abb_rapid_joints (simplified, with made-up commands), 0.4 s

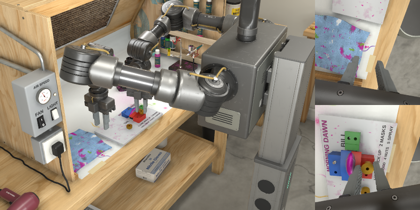R joints 94 3 -110 93 -70 3 77, 487 -30 58, 0 0 -100, -97 -23 0, 25. L joints 110 32 -117 112 -69 10 71, 493 241 145, 0 0 -100, -99 10 0, 35. Torso joints 721. Base. Camera -316 1232 1025, 42 -73 -53, -87 -49 -1
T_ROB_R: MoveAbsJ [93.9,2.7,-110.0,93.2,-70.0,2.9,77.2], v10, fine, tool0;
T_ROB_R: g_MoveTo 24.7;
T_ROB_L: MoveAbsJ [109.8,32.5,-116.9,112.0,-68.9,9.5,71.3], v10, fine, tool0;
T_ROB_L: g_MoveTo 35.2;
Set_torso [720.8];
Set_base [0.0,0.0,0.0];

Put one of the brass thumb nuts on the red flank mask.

T_ROB_R: MoveAbsJ [93.1,3.1,-109.2,93.2,-70.6,2.0,133.8], v10, fine, tool0;
T_ROB_R: g_MoveTo 14.7;
T_ROB_L: MoveAbsJ [109.7,32.4,-117.0,111.9,-68.9,9.5,71.3], v10, fine, tool0;
Set_torso [722.0];
